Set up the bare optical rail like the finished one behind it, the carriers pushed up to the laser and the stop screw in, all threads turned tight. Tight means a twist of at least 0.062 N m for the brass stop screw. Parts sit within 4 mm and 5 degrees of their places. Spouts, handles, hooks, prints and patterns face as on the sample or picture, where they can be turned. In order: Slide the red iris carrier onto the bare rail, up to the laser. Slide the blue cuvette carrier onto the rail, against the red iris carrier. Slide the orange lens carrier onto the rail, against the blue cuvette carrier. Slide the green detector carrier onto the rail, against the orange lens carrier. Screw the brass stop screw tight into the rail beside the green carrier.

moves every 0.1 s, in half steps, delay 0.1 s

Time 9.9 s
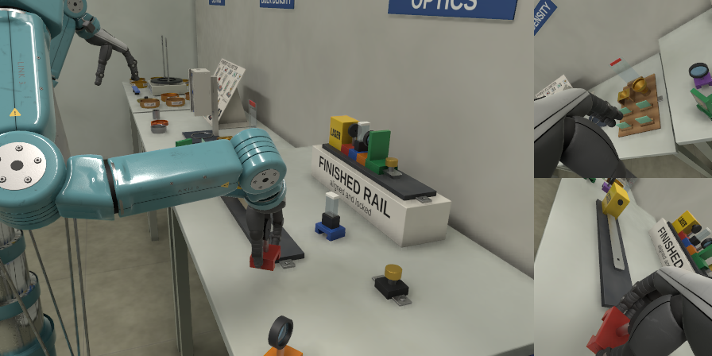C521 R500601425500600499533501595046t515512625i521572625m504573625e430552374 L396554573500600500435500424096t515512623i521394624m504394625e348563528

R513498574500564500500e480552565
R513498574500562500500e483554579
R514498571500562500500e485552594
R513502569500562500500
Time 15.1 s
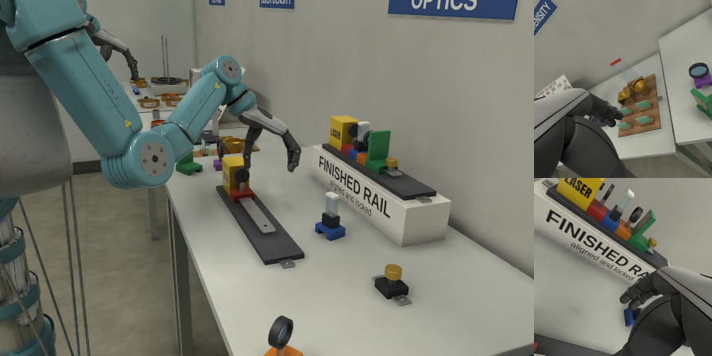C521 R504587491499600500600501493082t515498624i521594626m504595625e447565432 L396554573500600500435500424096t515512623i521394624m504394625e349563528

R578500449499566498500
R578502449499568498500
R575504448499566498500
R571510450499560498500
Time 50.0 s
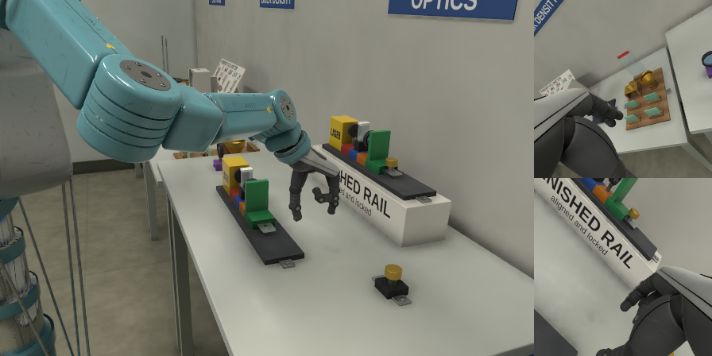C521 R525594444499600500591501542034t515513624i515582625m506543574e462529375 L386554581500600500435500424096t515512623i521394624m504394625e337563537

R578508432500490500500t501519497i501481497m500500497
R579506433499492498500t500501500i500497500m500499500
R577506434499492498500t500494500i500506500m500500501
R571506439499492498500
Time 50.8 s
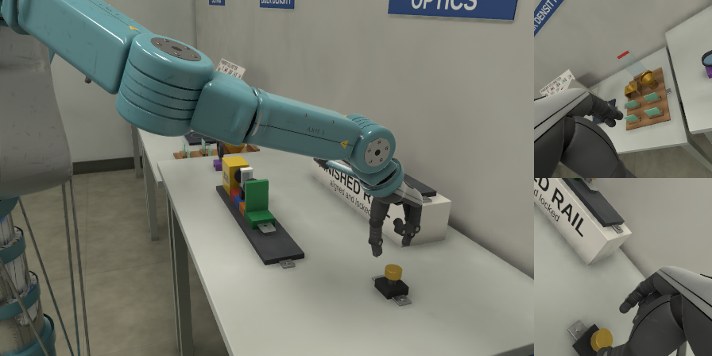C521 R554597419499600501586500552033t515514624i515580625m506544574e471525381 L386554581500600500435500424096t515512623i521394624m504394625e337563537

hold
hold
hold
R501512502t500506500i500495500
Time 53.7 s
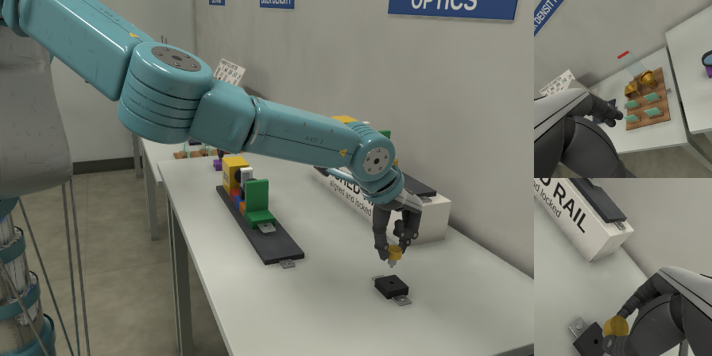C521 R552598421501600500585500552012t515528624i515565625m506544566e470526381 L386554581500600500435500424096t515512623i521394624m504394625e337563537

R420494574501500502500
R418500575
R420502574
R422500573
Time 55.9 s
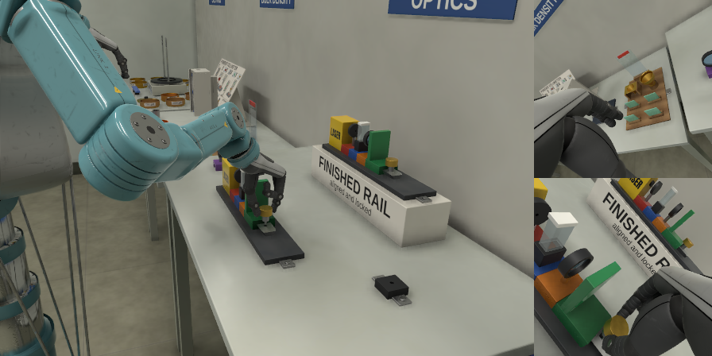C521 R500604468500600500585500552013t515528624i515565625m506545563e457547385 L386554581500600500435500424096t515512623i521394624m504394625e337563537

R500510500
R500512500
Rt500513497
R500500500
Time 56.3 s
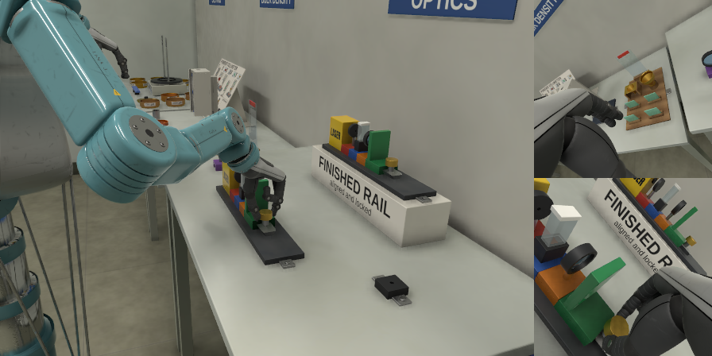C521 R500606468500600500585500552013t515527624i515565625m506545563e456548386 L386554581500600500435500424096t515512623i521394624m504394625e337563537

hold
R500500500
hold
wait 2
R499500498500516500500
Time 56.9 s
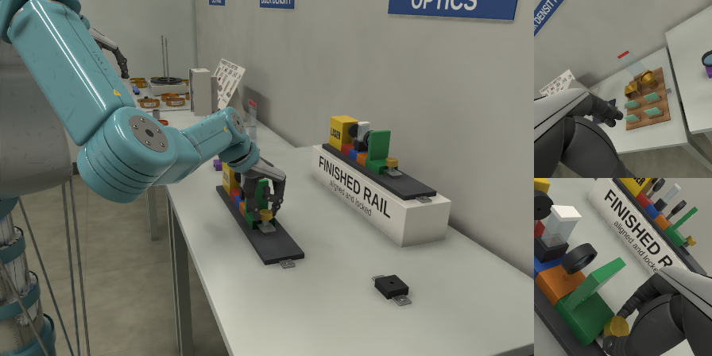C521 R500606468500600500585500552013t515527624i515565625m506545563e457548386 L386554581500600500435500424096t515512623i521394624m504394625e337563537

R499500498499532498500
R500502500499538498500
R500502500500538500500
R500502500500538500500
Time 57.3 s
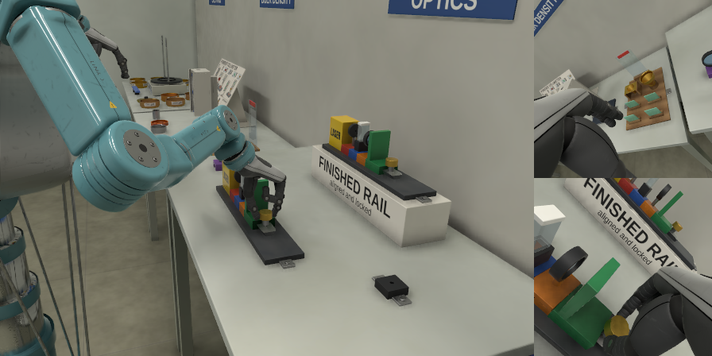C521 R500606468500600500594500533012t514528624i515566625m506545563e453553389 L386554581500600500435500424096t515512623i521394624m504394625e337563537

R499502498500536500500
R499502498500522500500
hold
hold
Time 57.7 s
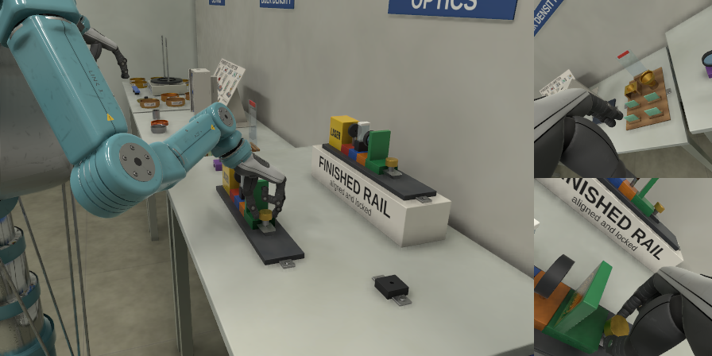C521 R500606468500600500599500513012t514528624i515566625m506545563e449558395 L386554581500600500435500424096t515512623i521394624m504394625e337563537

Rt501510498i502490498
R500500500t500503499i500497499
R500498500t500499500i500501500
R499496498t500498500i500501500
R494494496t500498500i500501500
R487494495t500498500i500502500
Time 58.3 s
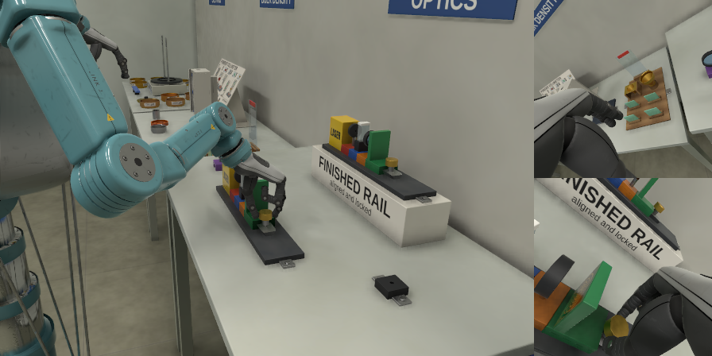C521 R500605468500600500599500514015t515526624i515568625m506545563e449558395 L386554581500600500435500424096t515512623i521394624m504394625e337563537

R478496486t500496500i500503500
R474498477i500501499
R474498477
R473498484500500500500i501493499
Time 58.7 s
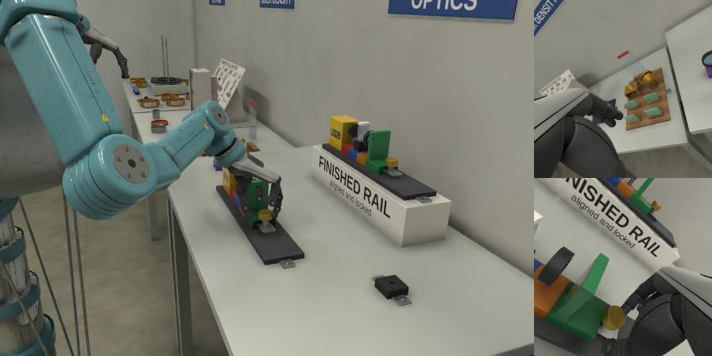C521 R496605465500600500599500513023t514523624i514578626m506545563e447557392 L387554581500600500435500424096t515512623i521394624m504394625e337563537

R472498498i502492499
R473498508i502493499e494504501
R477500518e498506510
R485500525
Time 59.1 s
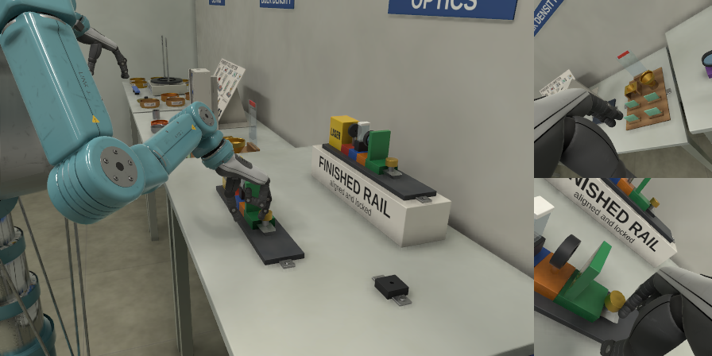C521 R491604463500600500599500513020t514522624i515570624m506545563e445558389 L386554581500600500435500424096t515512623i521394624m504394625e337563537

R496500529
R504502527i500502501
R515500522
R520500515i499503501
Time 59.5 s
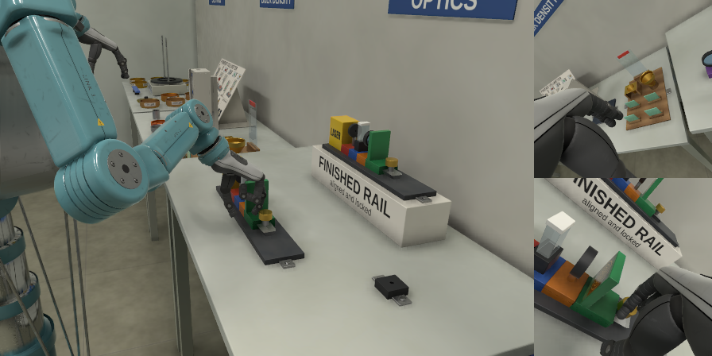C521 R489604469500600500599500513019t514522624i516568624m506545563e445560394 L386554581500600500435500424096t515512623i521394624m504394625e337563537

R527500505i499505501
R528500493
R526502481i498507501
R520502468i497507501
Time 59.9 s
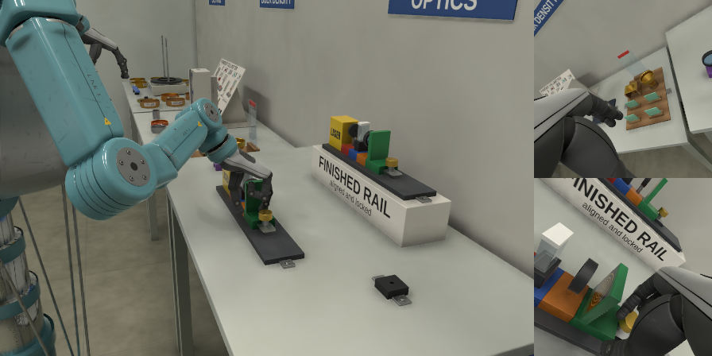C521 R493604471500600501599500514019t514522624i517568624m506545563e447560397 L386554581500600500435500424096t515512623i521394624m504394625e337563537

R508502461i497505500
R492502464i498497500
R482502476i500493499
R477502484i501492499
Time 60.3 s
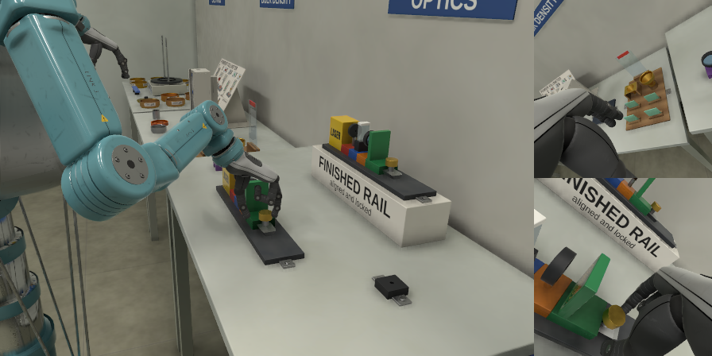C521 R496604465501600500599499513025t514522624i513580626m506545563e447558392 L387554580500600500435500424096t515512623i521394624m504394625e337563537

R473502495i501490499
R471502505i501490499
R475500517i501493499
R483500526i501496500e502510519
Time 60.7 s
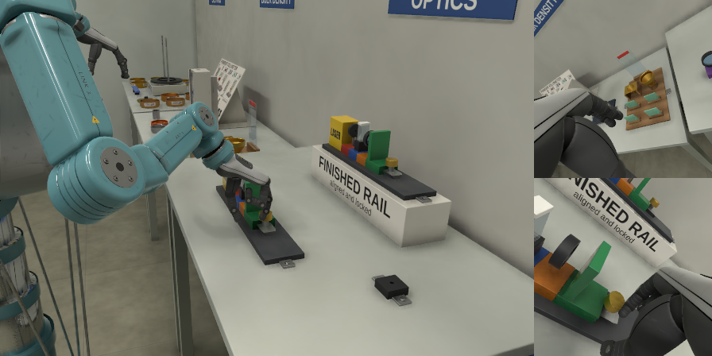C521 R491605463501600500599499513021t514522624i514571625m506545563e444558389 L386554580500600500435500424096t515512623i521394624m504394625e337563537

R493500528t500499500i501500500m500500501
R503502525i500503501m500499505
R515500522i500504501m500499506
R520500515i500504501m500500506
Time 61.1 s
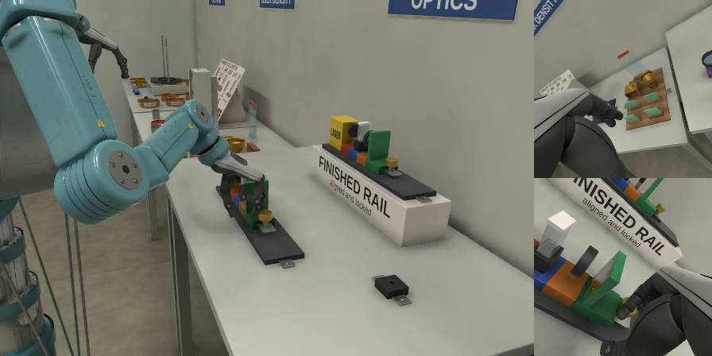C521 R489605469500600500599500513020t514522624i515568624m506545564e445560394 L386554581500600500435500424096t515512623i521394624m504394625e337563537

R527500505i500505501m500500505
R530502492i499507501m500499503
R526502481i498507501m500499502
R519502471i498507500
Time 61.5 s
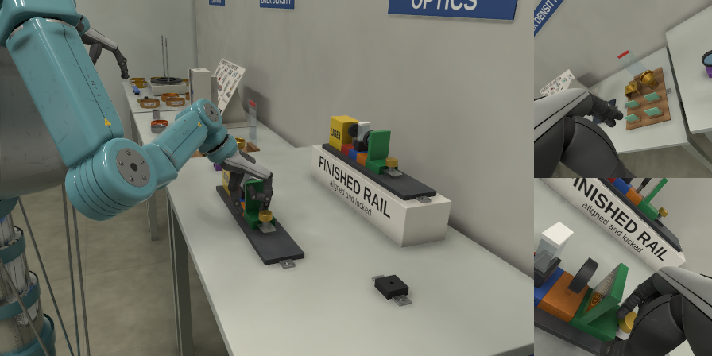C521 R493605471500600501599500514020t514521624i517569625m506544571e447560397 L386554581500600500435500424096t515512623i521394624m504394625e337563537

R508502476i498502499
Ri499497499
Ri499494500
Ri500492500
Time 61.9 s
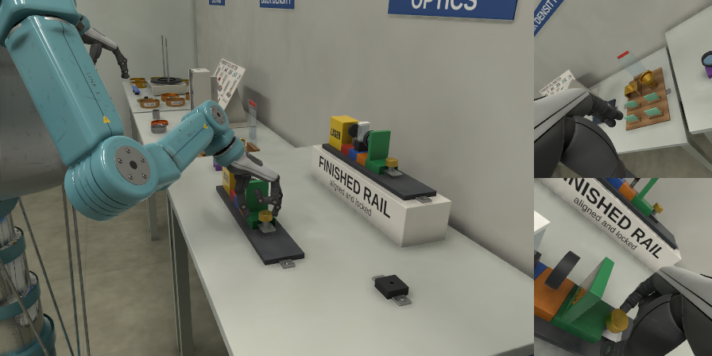C521 R496605467500600500599500513025t514521624i514580625m506543572e448559394 L387554580500600500435500424096t515512623i521394624m504394625e337563537

Ri500491500
Ri501490499
R496502495i501489499
R494502492i502488499
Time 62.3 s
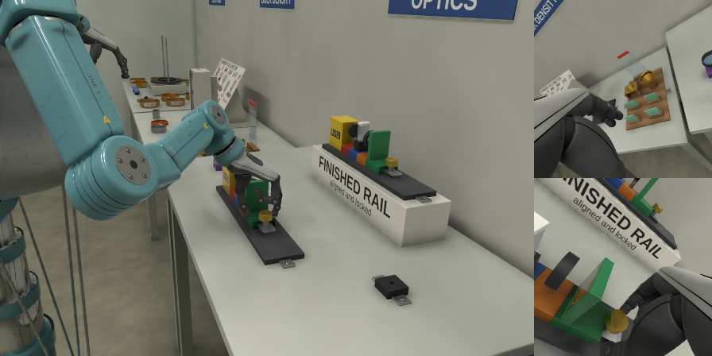C521 R497605467501600500599499513025t514521624i514578626m506543572e448559394 L387554581500600500435500424096t515512623i521394624m504394625e337563537

R492502488
R489502487i502487498
R489502487i502486498
R488502493i502486498
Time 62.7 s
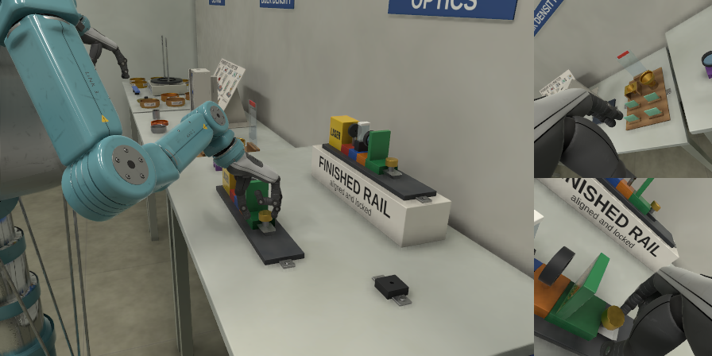C521 R497605465501600500599499513024t514521624i514577626m506543572e447558392 L387554581500600500435500424096t515512623i521394624m504394625e337563537

R487502495i503487498
R483500497i503488498
R484500499i503489498
R484500499
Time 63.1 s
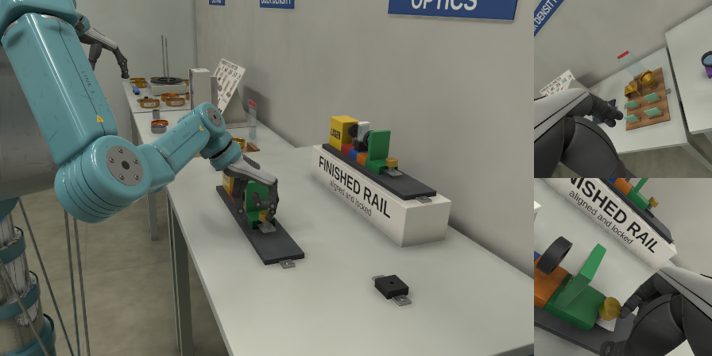C521 R495605463501600500599499513020t514521624i515569625m506543571e446557390 L387554580500600500435500424096t515512623i521394624m504394625e337563537

R487500502i501498500
R488500503i500502500
R488500503i500504501
R488500503i499506501
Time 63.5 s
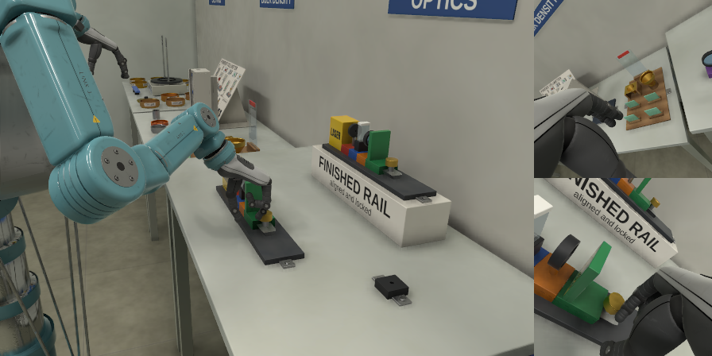C521 R492605463500600500599500513017t514521624i517563624m506543571e445558389 L386554581500600500435500424096t515512623i521394624m504394625e337563537

R488500503i499507501
R492502506i498507501
R494502510i499506501e505500506
R494500512i499506501
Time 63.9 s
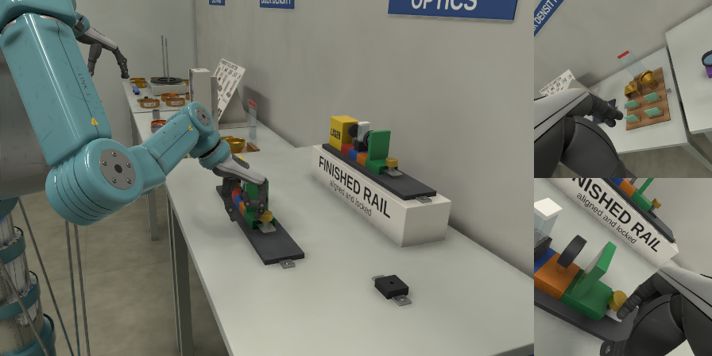C521 R490605464500600500599500513020t514521624i515569624m506543572e444558390 L386554581500600500435500424096t515512623i521394624m504394625e337563537

R496500511
R497500512i500506501
R502502513
R505502511
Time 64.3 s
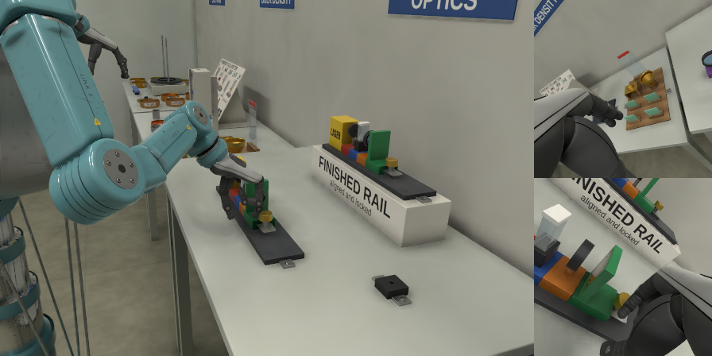C521 R488605466500600500599500513021t514521624i515571625m506543572e444559391 L386554581500600500435500424096t515512623i521394624m504394625e337563537

R507502510
R508502512i499506500
R508502512
R511502508
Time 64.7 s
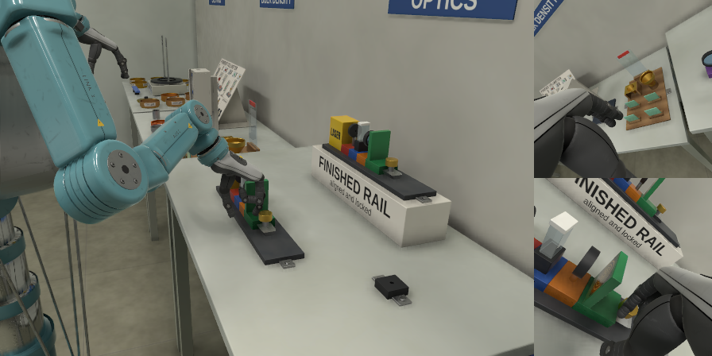C521 R489605469500600500599500514021t514521624i515571625m506543572e445560394 L386554581500600500435500424096t515512623i521394624m504394625e337563537

R513500505i499507501
R514500502
R516500501
R517502498
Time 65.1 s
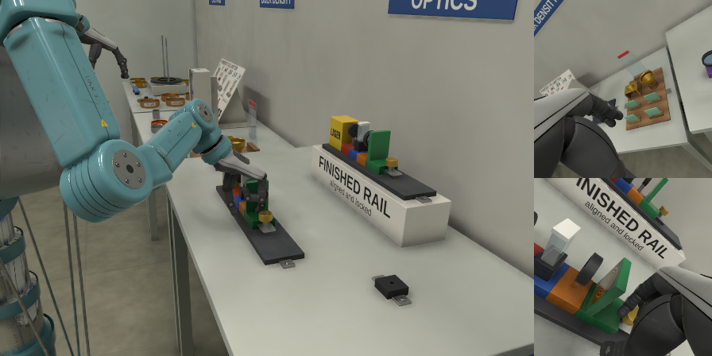C521 R490605471500600501599500514022t514521624i516573625m506543572e446560396 L386554581500600500435500424096t515512623i521394624m504394625e337563537

R517502494
R515500490i498503500
R515502490i498501500
R515502489
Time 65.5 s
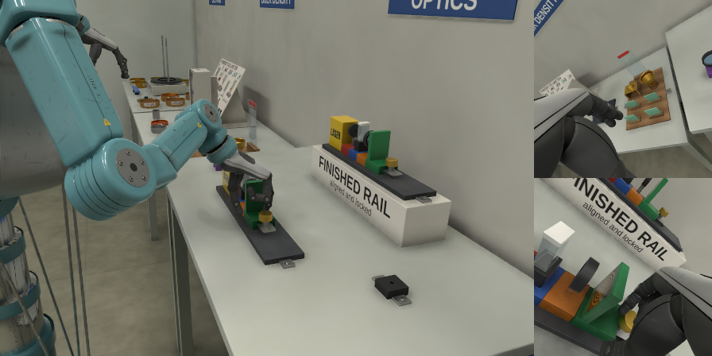C521 R493605471500600501599500514024t514521624i516577626m506543572e447560397 L386554581500600500435500424096t515512623i521394624m504394625e337563537

R509502487i498497499
R506502486i499495499
R504502485i500492499
R504500485i500490499
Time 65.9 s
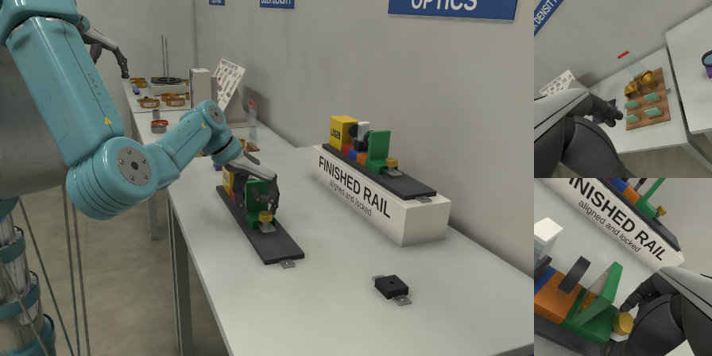C521 R495605470500600501599499514026t514521624i514580626m506543572e448559396 L387554581500600500435500424096t515512623i521394624m504394625e337563537

R502500486i500489499
R498500487i501488499
R494500487i501487498
R492500488i502486498
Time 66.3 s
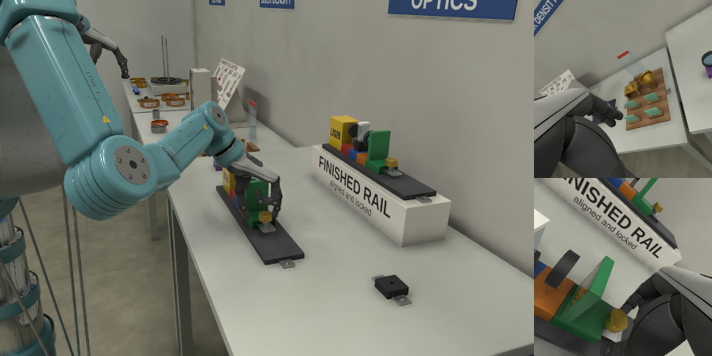C521 R497605467501600500599499513025t514521624i513579626m506543572e448558394 L387554581500600500435500424096t515512623i521394624m504394625e337563537

R492500488i502485498
R490500489i503485498
R487500491i503484498
R483502493i503484498
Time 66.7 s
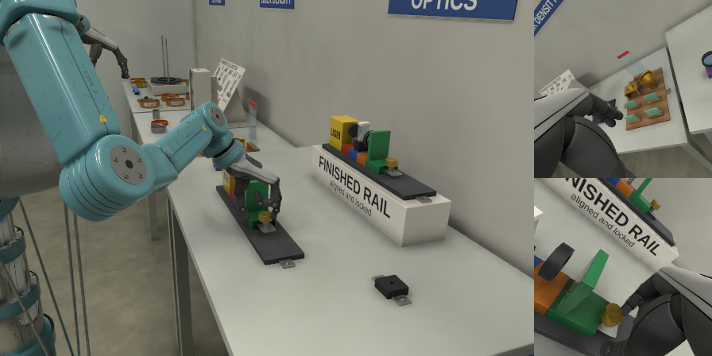C521 R496605465501600500599499513024t514521624i514577625m506543572e447557391 L387554581500600500435500424096t515512623i521394624m504394625e337563537

R481502493i503483497
R480500496
R485500501i502490498
R490500503i501497499
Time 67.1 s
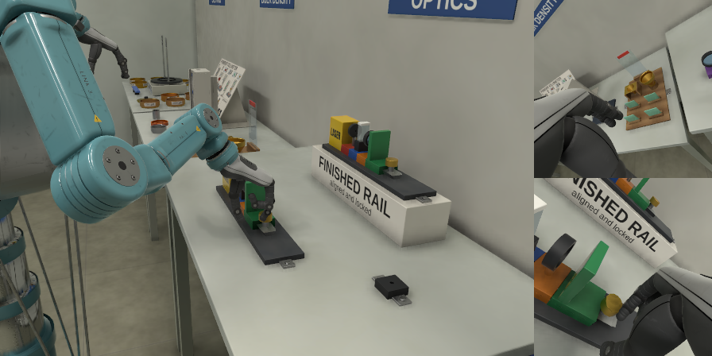C521 R493605463500600500599500513017t514521624i516563623m506543572e445557389 L386554581500600500435500424096t515512623i521394624m504394625e337563537

R490500503t501500500i499508502m500500501
R488500503i498512502m500500502
R488500503i498511502
R492500506i499508501
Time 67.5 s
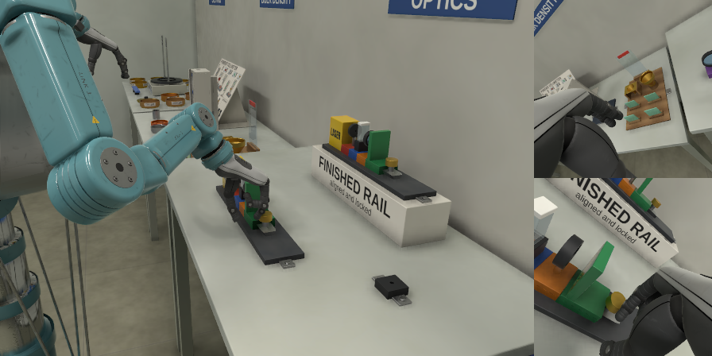C521 R491605463500600500599500513018t515521624i516566624m506543572e444558389 L386554581500600500435500424096t515512623i521394624m504394625e337563537

R495500509i499506501
R494500512i500505501
R495500513i500505501
R496500515i500505501
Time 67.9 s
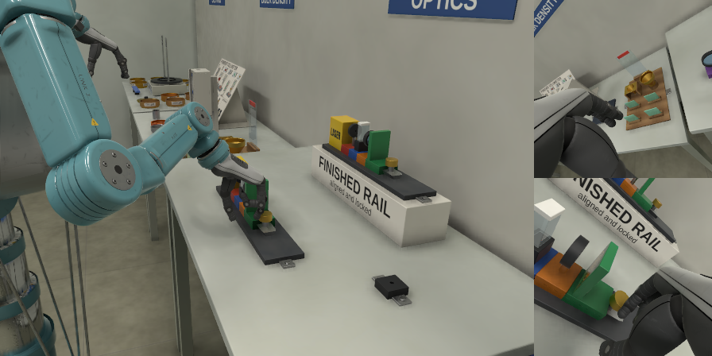C521 R489605464500600500599500513021t515521624i515571625m507543573e444559390 L386554580500600500435500424096t515512623i521394624m504394625e337563537

R501502515
R504502513e510502511
R506502513i501506501
R506500513
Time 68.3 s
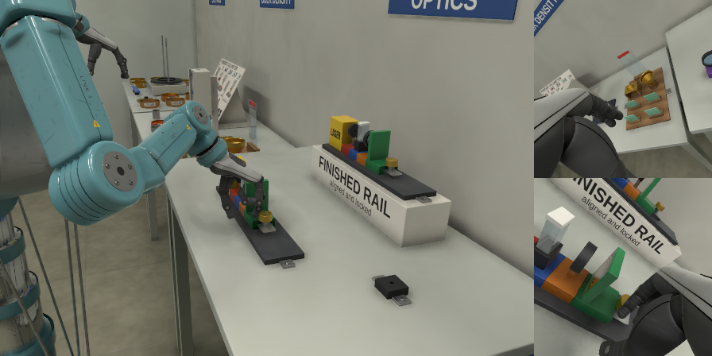C521 R488605467500600500599500513021t515521624i515571625m507543573e444560393 L386554581500600500435500424096t515512623i521394624m504394625e337563537

R509500514
R511502510i500507500
R512500507
R514500506
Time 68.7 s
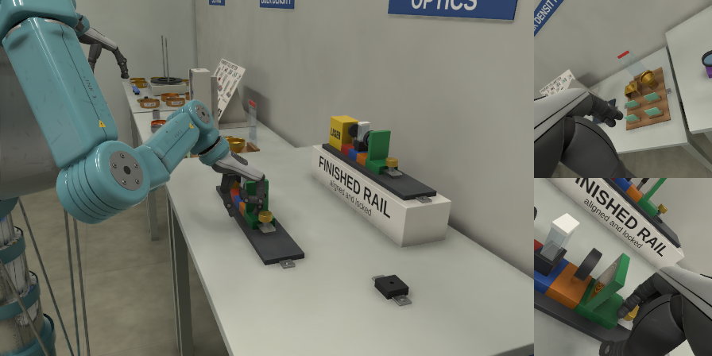C521 R489605470500600500599500513021t515521624i516571626m507543573e445560395 L386554581500600500435500424096t515512623i521394624m504394625e337563537

R516500506i499508500
R516500501
R516500497i498507500
R517500494
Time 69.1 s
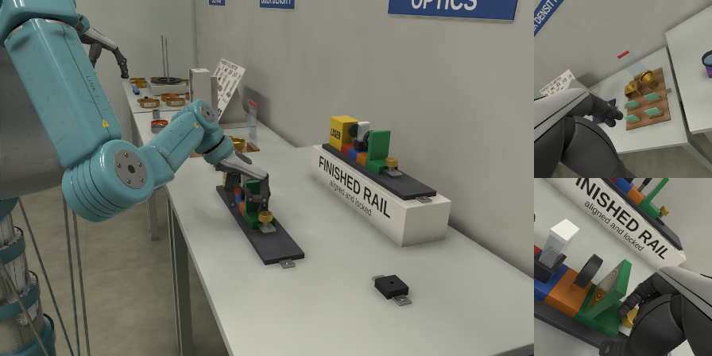C521 R491605471500600500599500514023t515521624i516574625m506543573e446561397 L386554581500600500435500424096t515512623i521394624m504394625e337563537

R518500491i497505501
R519500489
R518500487
R499502498500500500500i496510501
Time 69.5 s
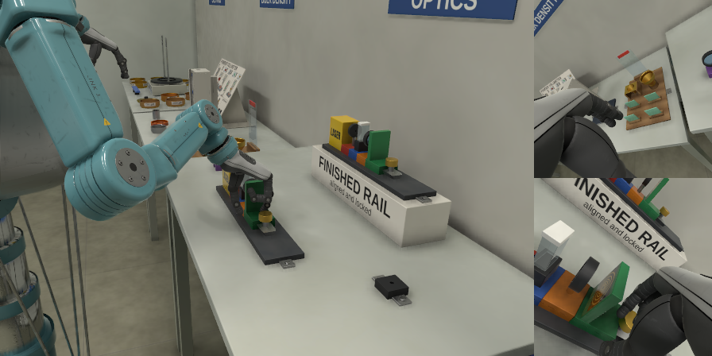C521 R493605471500600501599500514021t515521624i516569625m506543573e447560396 L386554581500600500435500424096t515512623i521394624m504394625e337563537

Ri496512501
Ri496511500
R505500496i497508500
hold
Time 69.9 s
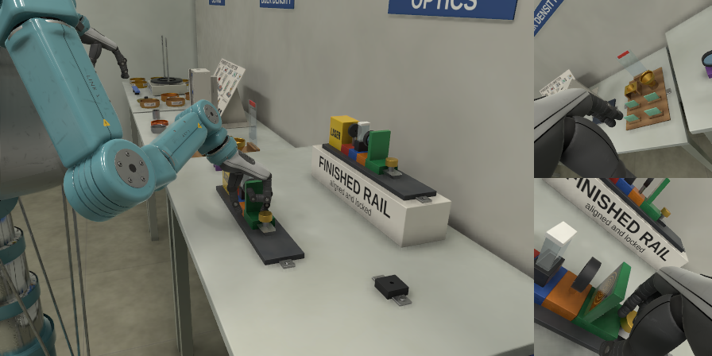C521 R492605472499600502599500515022t515521624i515573626m506543573e447560396 L386554581500600500435500424096t515512623i521394624m504394625e337563537

Ri498507500
R502500495
R494500496496506497500
R495500498i499506500
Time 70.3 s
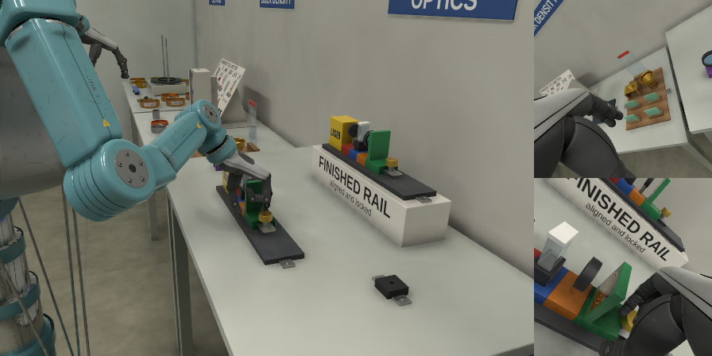C521 R492605472499600501599500515023t515521624i514575626m507543573e446560397 L386554581500600500435500424096t515512623i521394624m504394625e337563537

R514502502497504499500i499503500
R533502500i499501500
R540500492i499500500
R536500483i501497500
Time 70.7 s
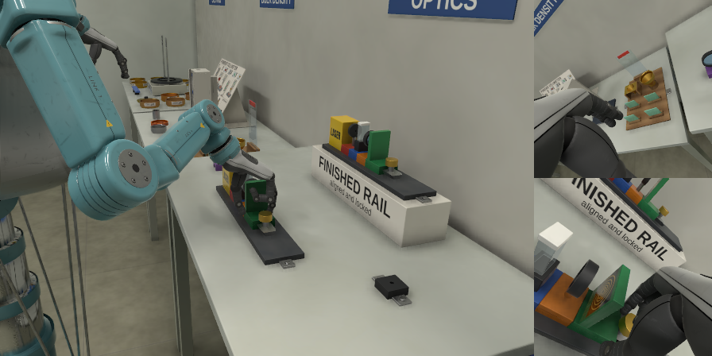C521 R495605472500600500599500513025t515521624i513579626m507543573e447561399 L386554581500600500435500424096t515512623i521394624m504394625e337563537

R531504476i502495500m500500501
R521508474i502495500
R510506484
hold
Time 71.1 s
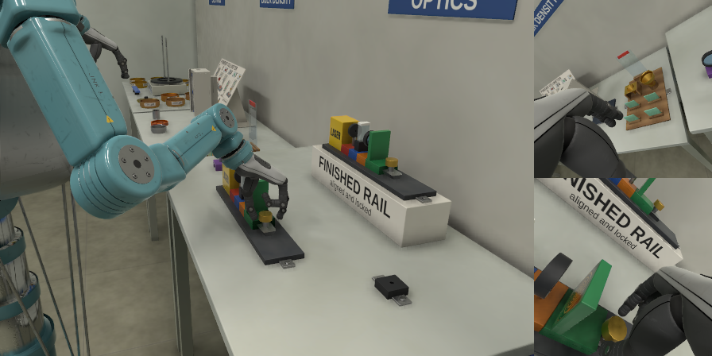C521 R501606467500600500599500512023t515521624i515574626m507543574e449559396 L386554581500600500435500424096t515512623i521394624m504394625e337563537

hold
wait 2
Rt500503500i500495500
Rt500504500i500494500
Ri500494500
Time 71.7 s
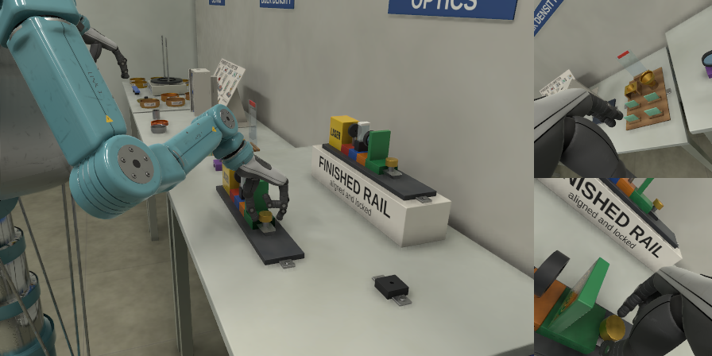C521 R501606467500600500599500512020t515522624i515571626m507543574e449559395 L386554581500600500435500424096t515512623i521394624m504394625e337563537

Rt500504500i500494500
Rt500499500i500494500
Rt500498500i500494500
Ri500494500
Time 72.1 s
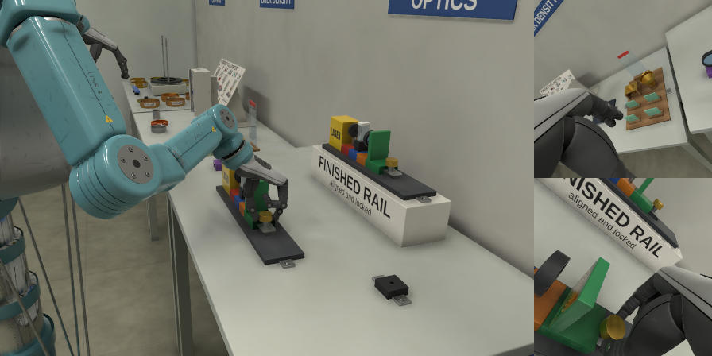C521 R501606467500600500599500512016t515523624i515564626m507543574e449559395 L386554581500600500435500424096t515512623i521394624m504394625e337563537

Rt500503500i500497499
Rt501508499i501493498m500500498
Rt500509498i501493497m500500497
Rt500509498i501491497
Rm500500497
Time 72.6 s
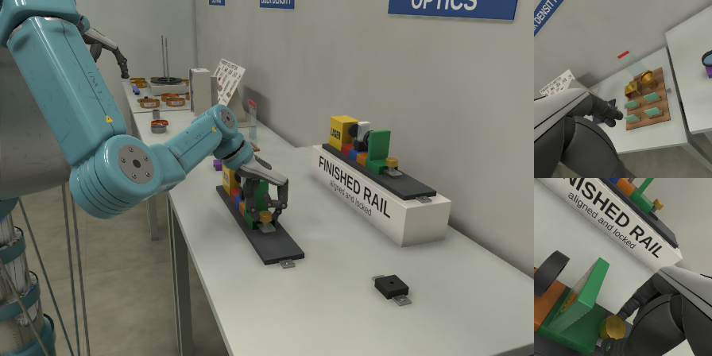C521 R501606467500600500599500512014t515524624i515562625m507543572e449559396 L386554581500600500435500424096t515512623i521394624m504394625e337563537

Rm500500497
Rt501509499i502491498m500500497
Rm500500497
Ri502490497m500500497
Rm500500497
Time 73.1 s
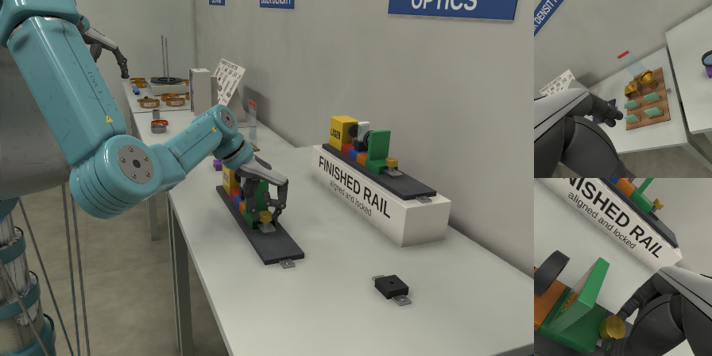C521 R501606467500600500599500512013t515524624i516562626m507543569e449559395 L386554581500600500435500424096t515512623i521394624m504394625e337563537

Rt501510498i501489497m500500497
Rm500500497
Ri501489497
Rt501511498m500501498
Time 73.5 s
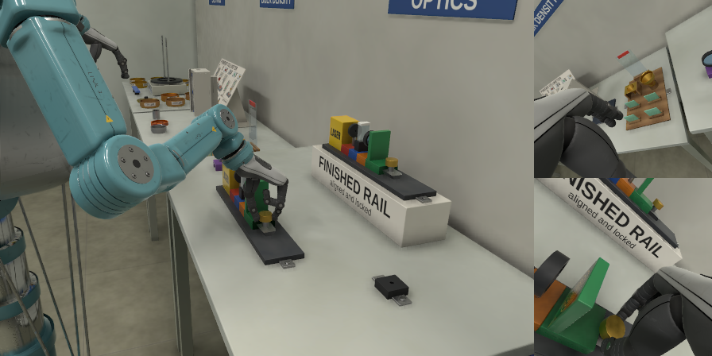C521 R501606467500600500599500512013t515524625i515562626m507544564e449559395 L386554581500600500435500424096t515512623i521394624m504394625e337563537

hold
Ri502488496
Rt501511497m500501499
Rt501512497
hold
Ri502488496
hold
Rt501513497i502487496
Rt501510498i502491497m500500501
Rt500497500i500503500m500500502
Rt499495500i501505500m500500503
Rt494496500i505503500
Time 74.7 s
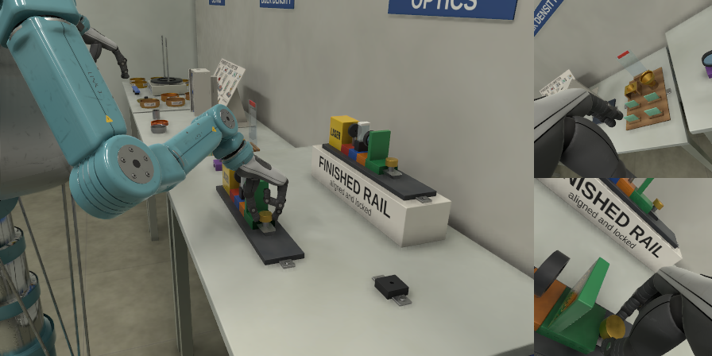C521 R501606467500600500599500512016t515523624i516563626m507545564e449559395 L386554581500600500435500424096t515512623i521394624m504394625e337563537

Rt488501500i512499500m500500502
Rt485506500i515494500m500499502
Rt488509500i511492500
Rt496510500i504491499m500500502
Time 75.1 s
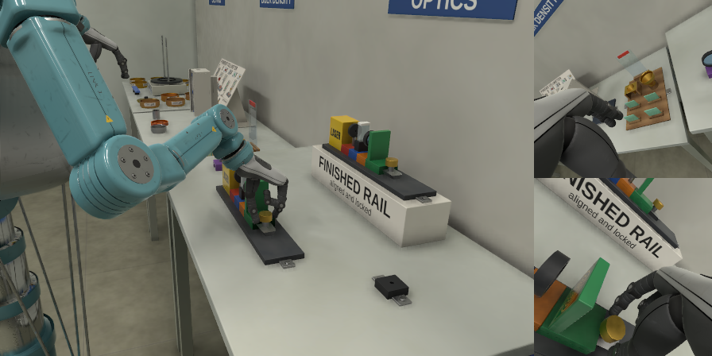C521 R501606467500600500599500512015t502524625i529562626m507545566e449559396 L386554581500600500435500424096t515512623i521394624m504394625e337563537

Rt505512499i496488497
Rt510514499i491485496
Rt512508500i492487496m500500501
Rt511506500i492488496
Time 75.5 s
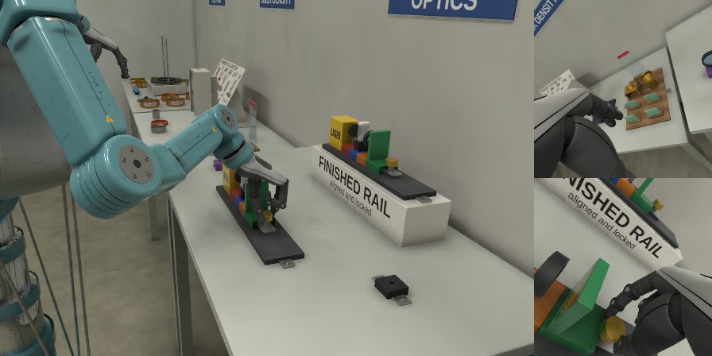C521 R501606467500600500599500512003t501533624i530557626m507545568e449559396 L386554581500600500435500424096t515512623i521394624m504394625e337563537

Rt512506499
Rt511506498i492489495
Rt512506497i492489494
R497502499t513507497i492488494
